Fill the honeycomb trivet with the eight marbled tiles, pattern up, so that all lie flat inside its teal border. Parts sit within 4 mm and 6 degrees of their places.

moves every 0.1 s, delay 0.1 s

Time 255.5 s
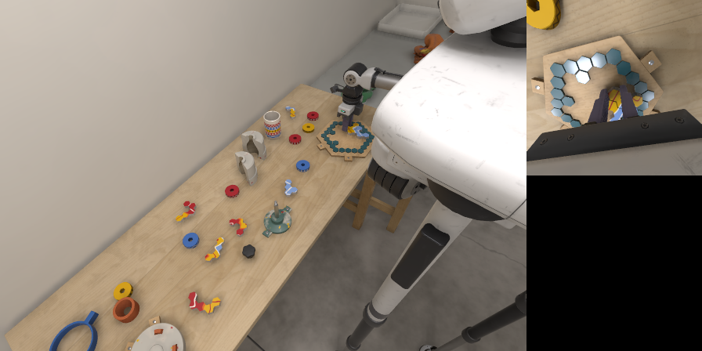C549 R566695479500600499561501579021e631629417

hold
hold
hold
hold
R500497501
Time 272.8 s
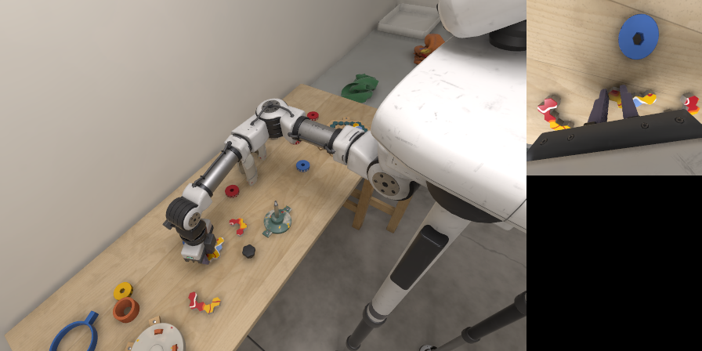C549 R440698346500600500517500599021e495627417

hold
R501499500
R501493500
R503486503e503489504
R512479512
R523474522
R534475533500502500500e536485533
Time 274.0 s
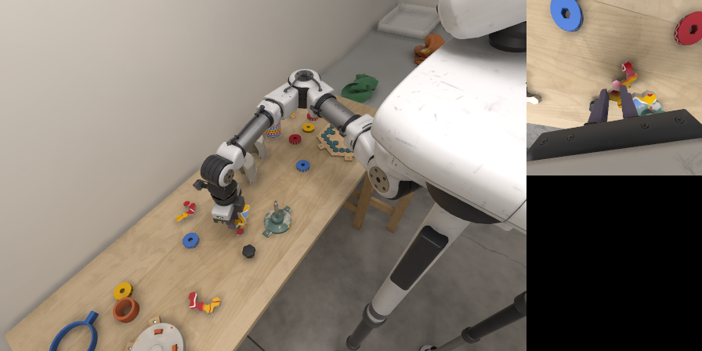C549 R463683369499600500523500597021e522617438

R547493545501507499500e569495521
R547494545501507499500e572496515
R547495545500507500500e577495508
R547496545500506500500
R547496545500507499500
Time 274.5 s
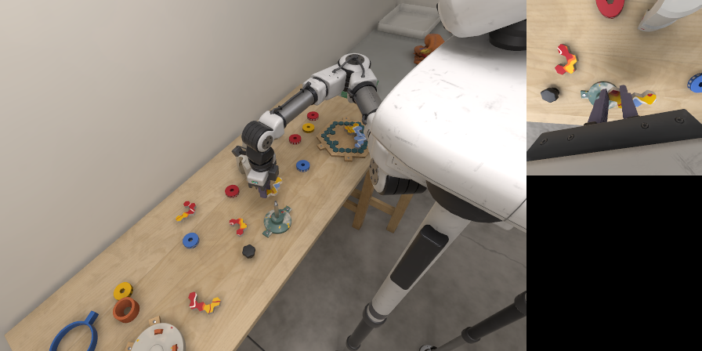C549 R487679392500600500535500594021e559614448

R547497544500507499500e574499487
R546498544501507500500e575498481
R547499545501507500500e571501475
R547500545500507499500e564502471
R547501545500507499500e556502468
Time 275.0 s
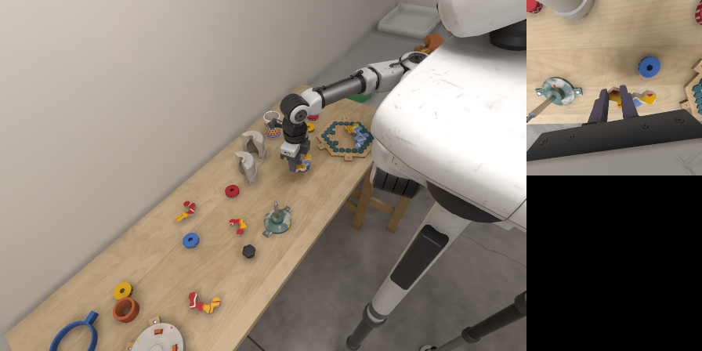C549 R512677416499600500547500588021e600614440

R546502545501507500500e550501466
R546502545501506500500e545501466
R547504544500506500500e536504468
R547506544500506499500e530503471
R545510544501505499500e523505476
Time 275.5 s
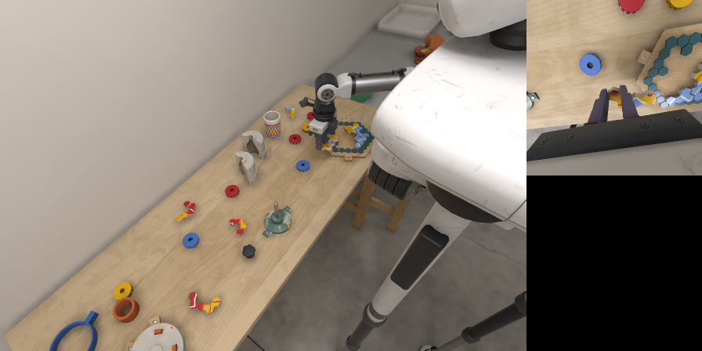C549 R536678440500600500557500582021e626616423

R543513542501503500500e517506480
R535518533500502500500
R524520523
R512517513
R503512504
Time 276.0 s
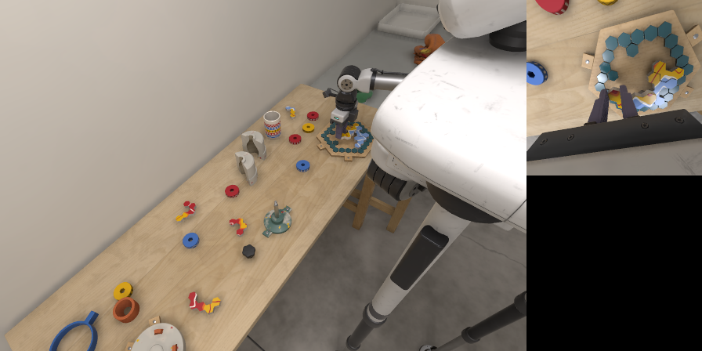C549 R556686459500600500561500579021e635620414

R500506500
hold
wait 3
R500501501500501500500
R500504501500502499500
R500506501
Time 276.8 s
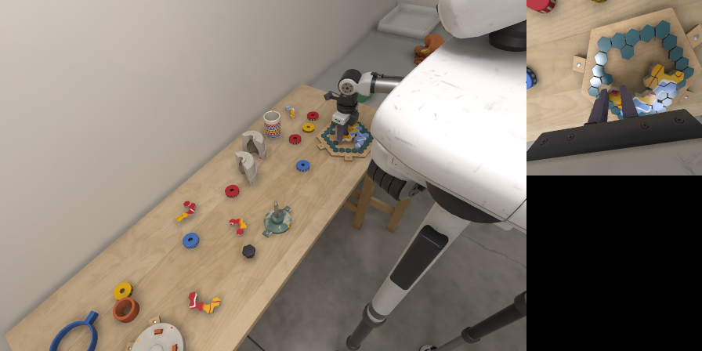C549 R557690460500600500562500579021e635622414

R500506500500501499500
R500505500
R500505500
R500505500
R500505500
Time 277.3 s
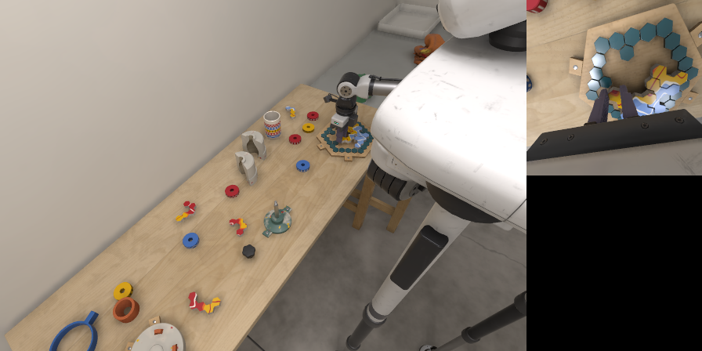C549 R557693461502600500563499578021e634623414

R500505500
R500505500
R500504500
hold
R500501500
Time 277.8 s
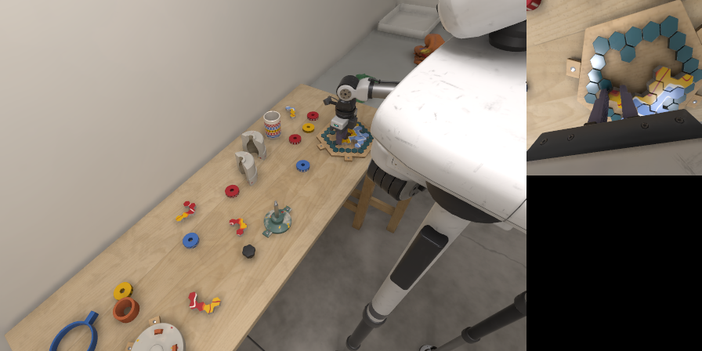C549 R557695461501600500563499578021e634625414

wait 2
R500497500
R500493500
R501491500
R501492500
R500494500
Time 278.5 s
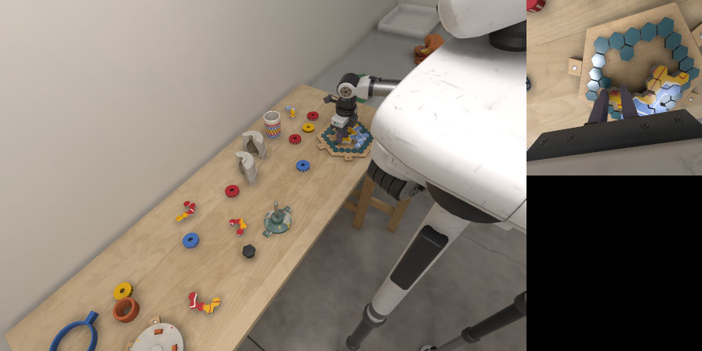C549 R557693461502600500563499578021e634624414

hold
hold
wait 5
R500500500499499500500
R500501499e499496502
R500504500
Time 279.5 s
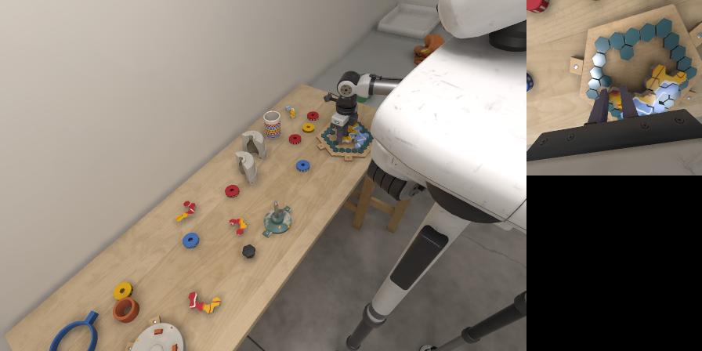C549 R557692460501600499562500578021e634623414

R500505500
R500506500
R500506500
R500506500
R500504500
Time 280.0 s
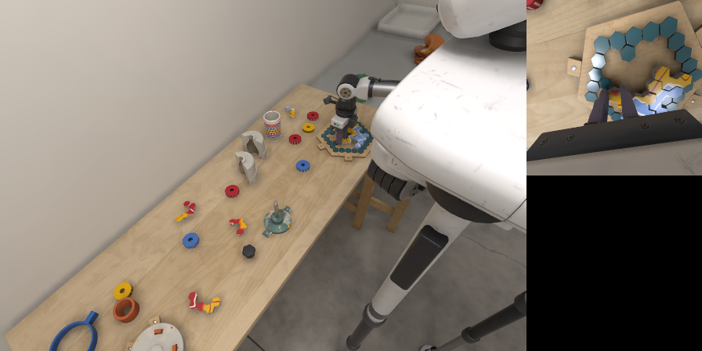C549 R557695460501600499562500578021e634624415

hold
hold
R500501500500500500514
hold
hold
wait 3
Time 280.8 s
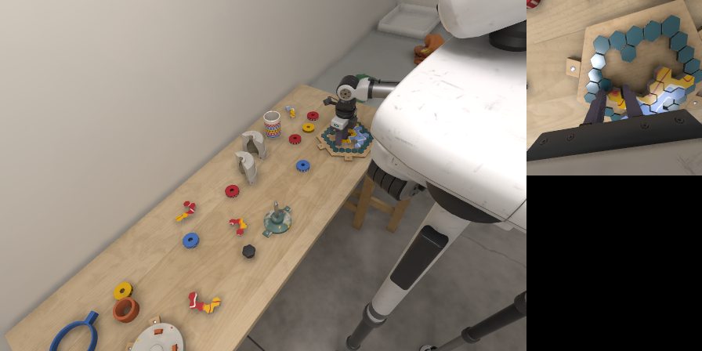C549 R557696460501600499562500578035e634625415

R500496500
R500489500
R496478498
R488467494
R474462489500501500500e490479512
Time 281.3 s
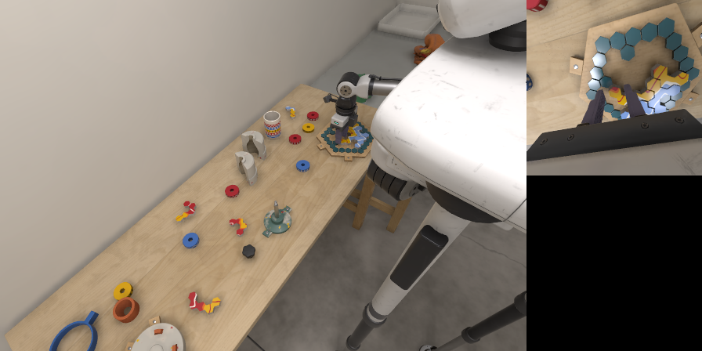C549 R557691460501600499562500578035e634622415

R459463482e481479521
R448469477500502500500e471483529
R444475475499503500500e465486532
R442480475499503500500e460486533
R440484475500504500500e454488533
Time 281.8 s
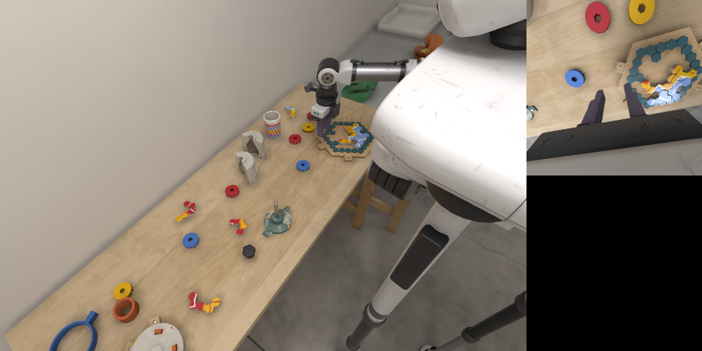C549 R535673451501600499565500576035e622613426

R439487474500504501500e448489531
R439489473500504501500
R440491474500504500500
R439493474500504500500e438492521
R438495474499504501500e437494516
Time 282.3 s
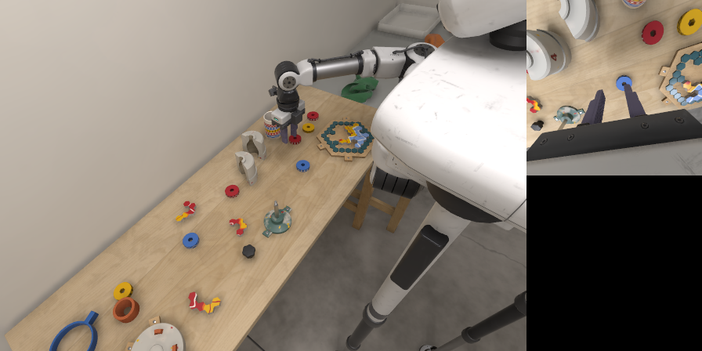C549 R503666437501600500570499571035e593607442

R439497473500504501500e435496511
R439499473500504501500e435497506
R438500474500504501500e434498501
R438502474500504500500e434500496
R439505473500504500500e435502491
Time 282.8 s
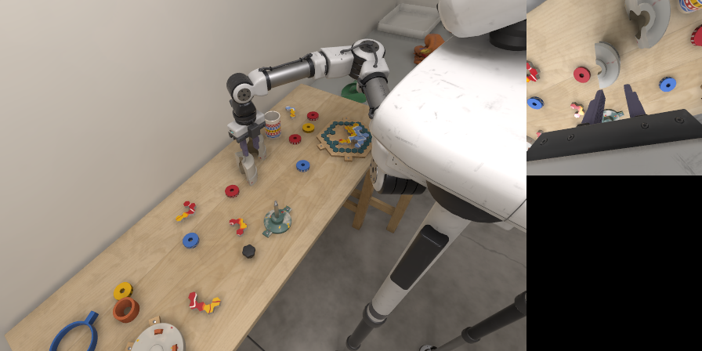C549 R471665422501600500575500566035e558605447

R439508474500504501500e438505487
R439511475500504501500e438507482
R440515475500504501500e440510478
R441519475500504501500e442513474
R444526477500503501500e447518472
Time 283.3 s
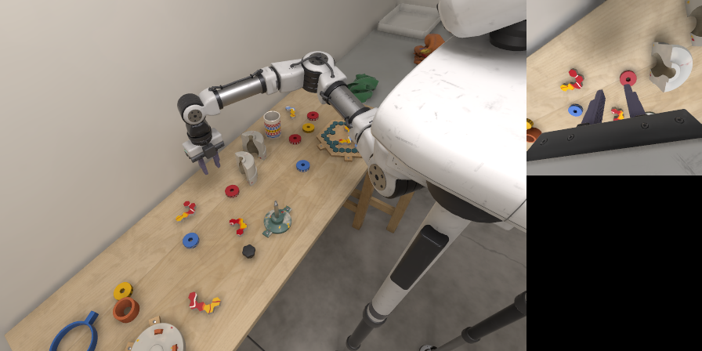C549 R439670408501600500580500560035e524607438

R449535479500502501500e452524471
R460540484500502500500e463525474
R475540491e477521482
R488534497
R496522500
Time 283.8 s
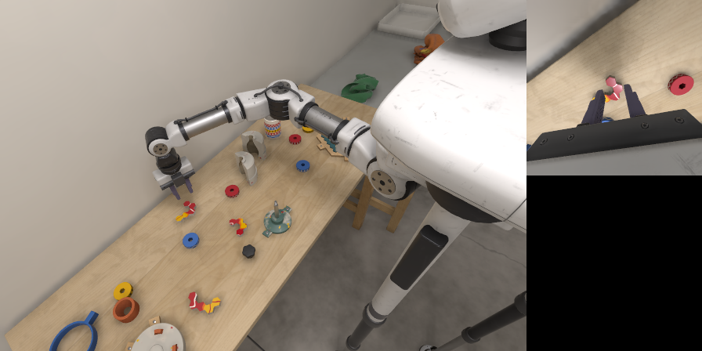C549 R416687397501600500583499556035e501618424

R499511501
R500504501500500501500
hold
hold
hold
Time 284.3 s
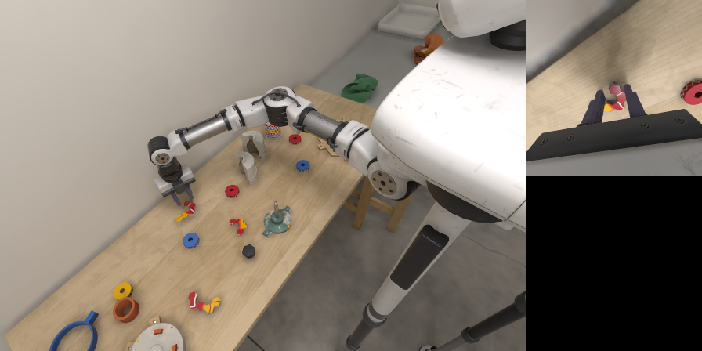C549 R414693397500600500583500556035e501622423

hold
R500504501
R500508501500499500500
R500511501
R500511501
R500508500
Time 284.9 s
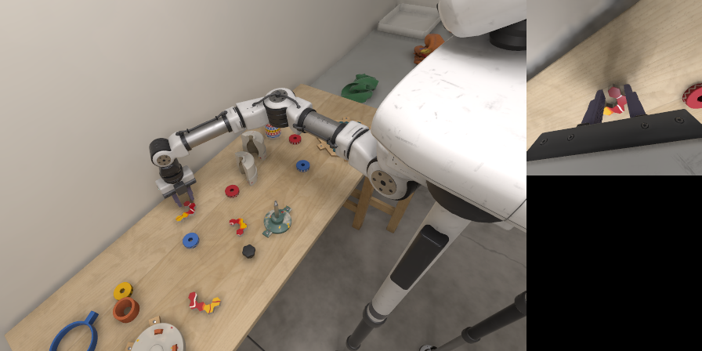C549 R414696397500600500582500557035e501623423

R500505500
hold
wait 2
R500500500500500500477
hold
hold
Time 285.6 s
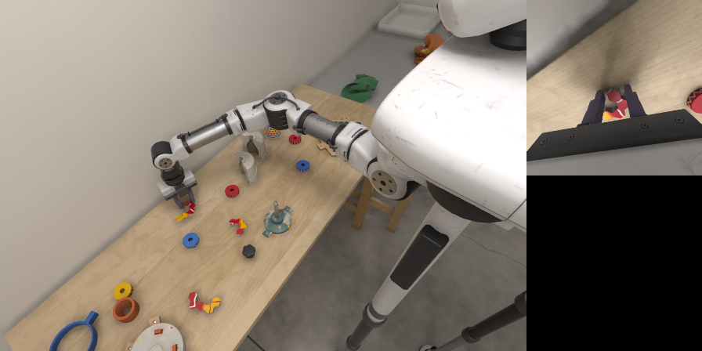C549 R414698398500600500582500557035e501625423

hold
hold
hold
R500496500
R500490500
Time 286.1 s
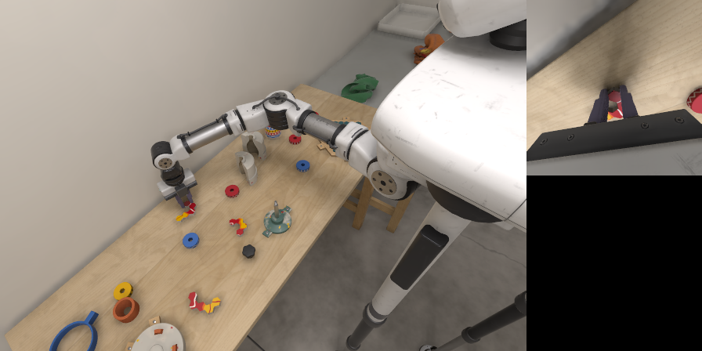C549 R414698398500600500582500557021e501625423

R503478502500499500500
R507464503500498500500e508480507
R516455508500494500500e517471513
R527452514500490500500
R539456520500484500500
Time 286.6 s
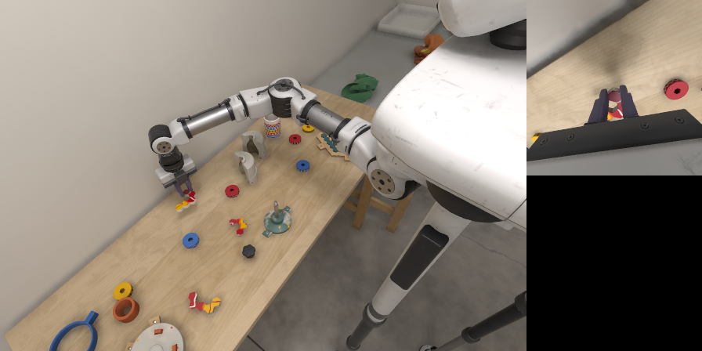C549 R419682400500600500578500562021e504617426

R547463524500478500500e545479527
R552473527500474500500e551485527
R554480528500471500500e553489524
R556486529500470499500e555495521
R557490530500469499500e558498518
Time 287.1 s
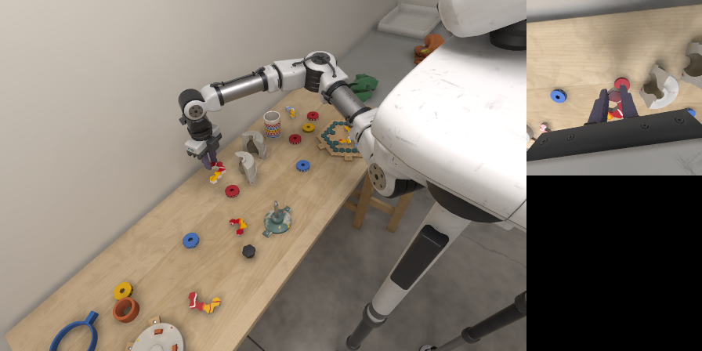C549 R444666413499600500545500589021e529607440

R557493530500469500500e561503515
R557496530500469500500e563504511
R557499530500469500500e562505506
R557501530500469500500e562508502
R558504530500469499500e562511498
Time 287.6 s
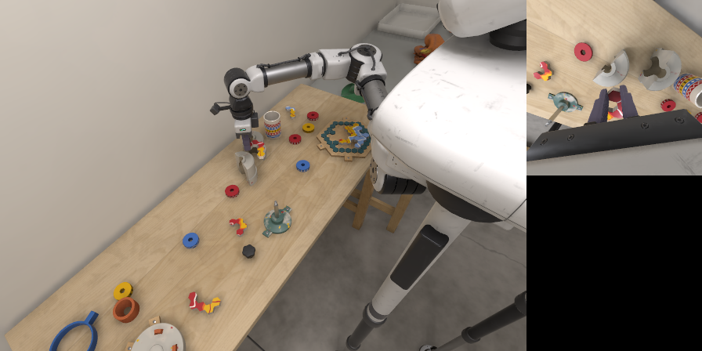C549 R474663429499600500491500600021e561608447

R557505530501470499500e560509493
R556506530501470500500e558511489
R556507529500469500500e558511485
R556509529500469500500e554512482
R556511529501469499500e549514480
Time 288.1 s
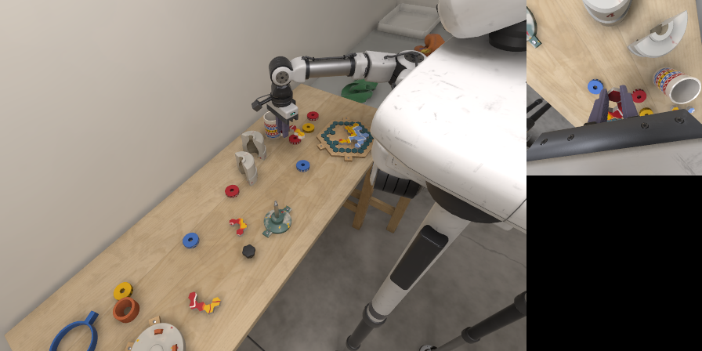C549 R504667445499600500439500579021e592613443

R556512529501469499500e547514477
R555514529500470500500e543511475
R555516529500471500500e539511474
R555517529501473500500e535511474
R554520528501478500500
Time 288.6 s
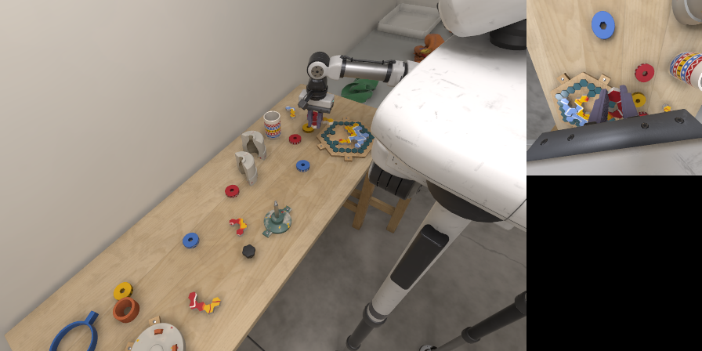C549 R530673459500600499409500541021e617620431

R552523528501483500500
R545526524501489500500e519511480
R533528517500494499500
R520524510
R508517504
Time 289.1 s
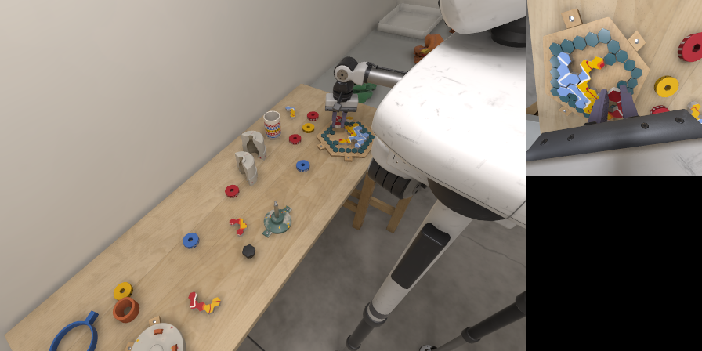C549 R556687473500600499401500515021e629627420

R502509502501500500500
hold
hold
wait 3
R500501499
R500503499500499499500
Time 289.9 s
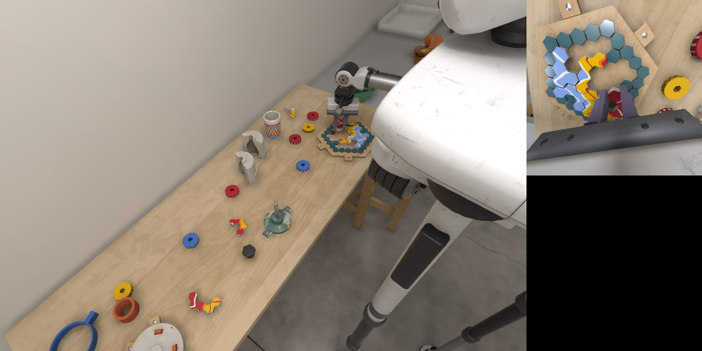C549 R557691474500600500401500515021e630630419

R500505500
R499506500501499499500
R500506500
R500505500
R500505500
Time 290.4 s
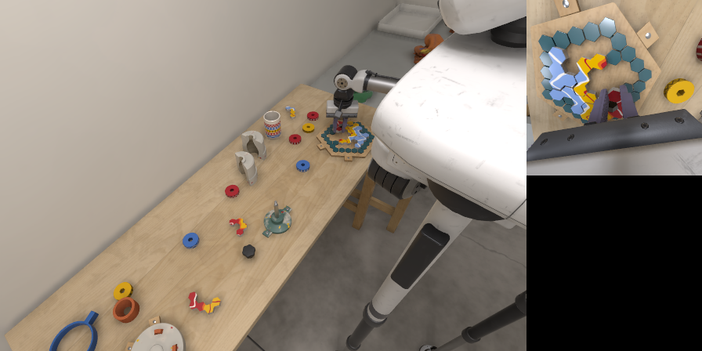C549 R557693473502600501401501513021e629631419

R500506500
R500505500
hold
hold
R500500500500500500514
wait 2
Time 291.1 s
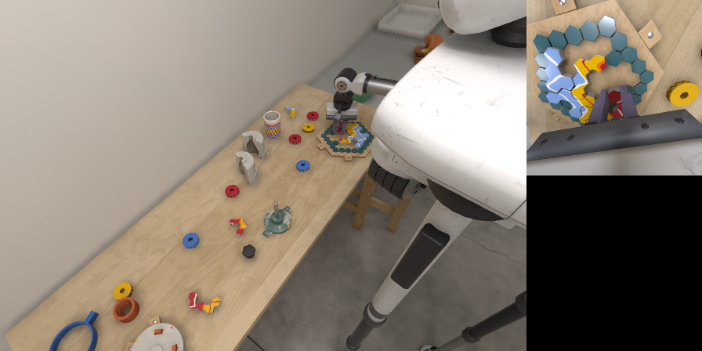C549 R557696473502600501401501513021e629632419

hold
hold
hold
hold
R500496500
R500489500
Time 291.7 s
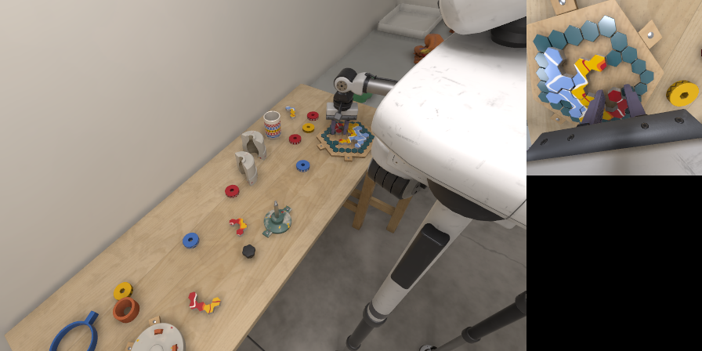C549 R557696473502600501401501513035e629632419

R495480494
R487472485e501484502
R475472472500499500500e496485506
R466477462e492490509
R461483456499498500500e489493512
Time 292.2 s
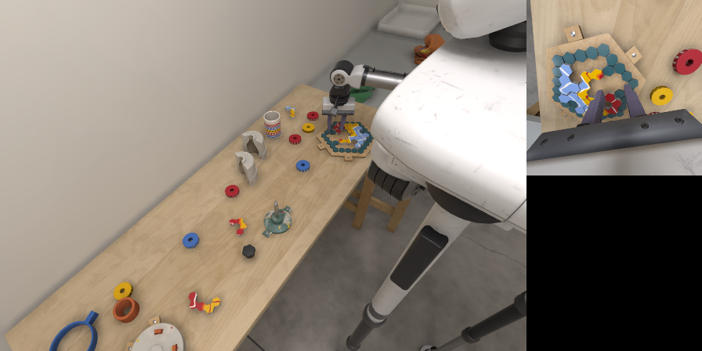C549 R550684465501600501401501513035e629627420

R459488454499497500500e484494516
R458491453499497500500e481497519
R458494453499497500500e476497522
R458496453499497500500e469498525
R458496453500497500500e464496527
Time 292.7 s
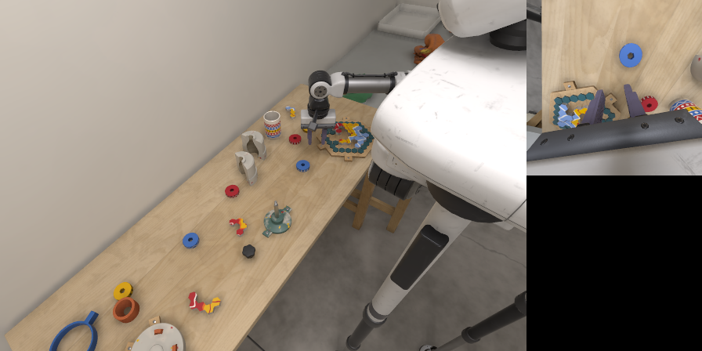C549 R528678440501600501400501508035e620624429

R458498453500497501500e457498526
R458499453499497501500
R458500453499497501500
R458501452499497500500
R458502453499497500500e434497520
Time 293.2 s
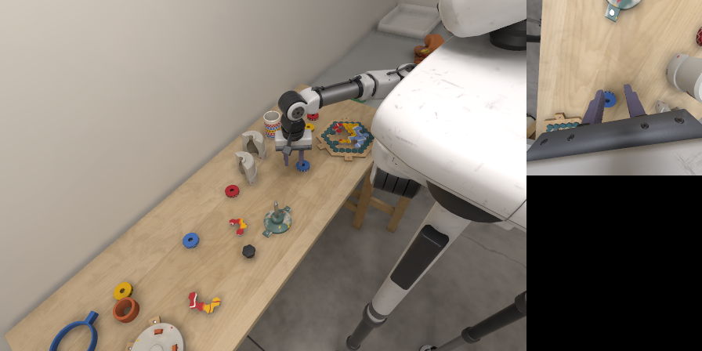C549 R506677415501600501400501502035e596623442

R458503453499497500500
R458504453500497501500
R458505453500497501500
R459507453499497501500
R458509453499497501500e431504490
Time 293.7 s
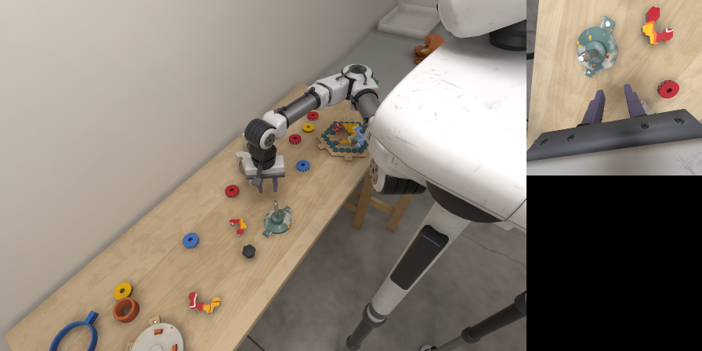C549 R487679392501600501400501498035e558623448

R459512454499497500500e431504483
R460515455e436506479
R467519463
R476522473500499501500
R487521485
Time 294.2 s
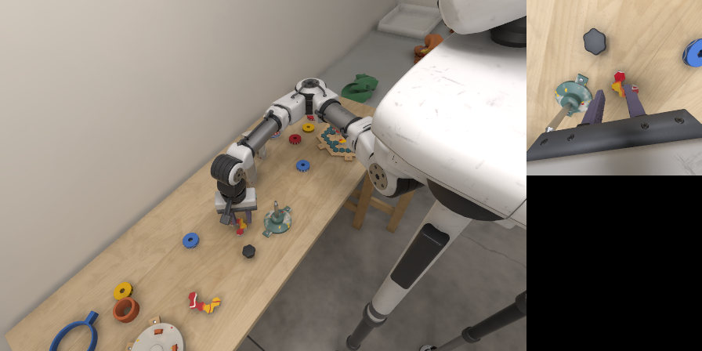C549 R465687367501600500400501494035e524626439

R495514495
R499508500
hold
hold
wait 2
R500503500
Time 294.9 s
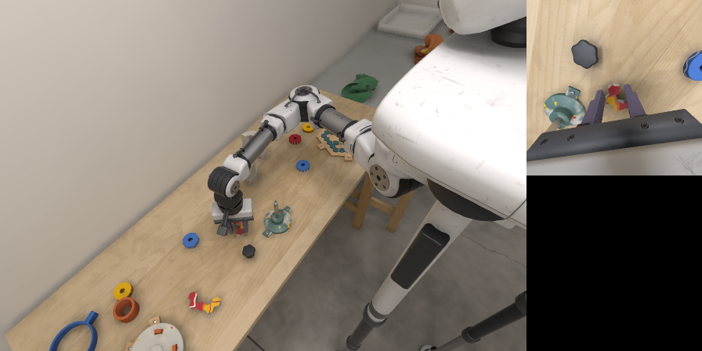C549 R463693365500600500400500493035e519630436

R500507500
R500511500
R500511500
R500508501
R500505500
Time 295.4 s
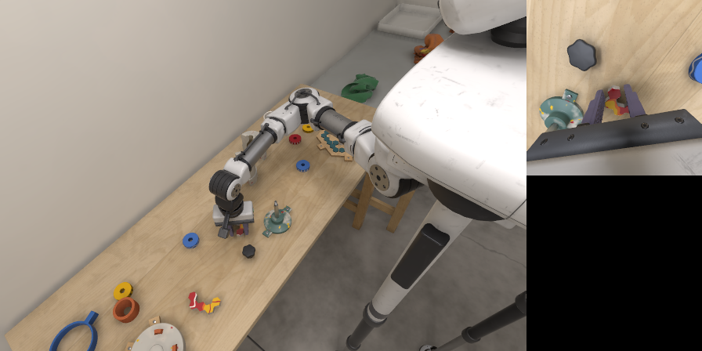C549 R463697365500600500400500493035e519632436

hold
hold
hold
R500497500500500500477
hold
